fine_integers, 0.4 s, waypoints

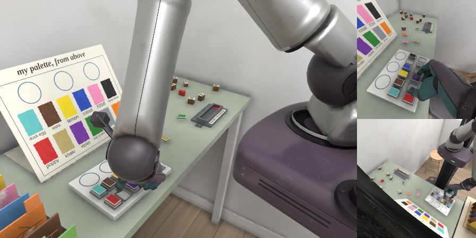R 345 247 48, 43 20 -88, 20 -97 -12, 17, tips 16 25 124, 15 71 126, 7 44 74, -10 41 66, -21 40 59. Base. Camera -50 503 496, 60 -62 -50, -69 -72 6
34485,24712,4760,-28897,-2511,-6783,1732,1565,2505,12397,1480,7084,12613,656,4389,7415,-981,4058,6599,-2114,3960,5947,0,0,0

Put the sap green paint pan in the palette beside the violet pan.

34485,24712,5560,-28833,-2491,-6708,1697,1547,2497,12395,1429,6945,12528,652,4370,7387,-987,4033,6526,-2114,3860,5947,-44,-66,-6
